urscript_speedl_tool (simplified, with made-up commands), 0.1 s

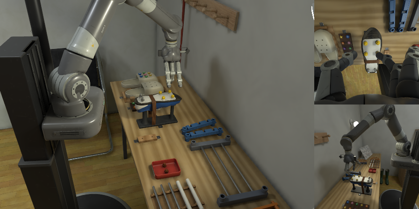R 79 660 1312, 0 100 0, 17 0 -98, 54, tips 0 -39 176, 30 118 163, 0 38 179, -30 125 157. Base. Camera 937, 1 54 84, 100 -2 0

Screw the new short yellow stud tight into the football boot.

speedl(in_tool([-0.071, 0.048, -0.139, 0.00, 0.00, 0.00]), a=5)
rq_move(163)
set_thumb([0.000, 0.000, 0.000])
set_index([0.000, -0.010, 0.009])
set_middle([0.000, 0.000, 0.000])
set_ring([0.000, 0.000, 0.000])
set_base([0.000, 0.000, 0.00])
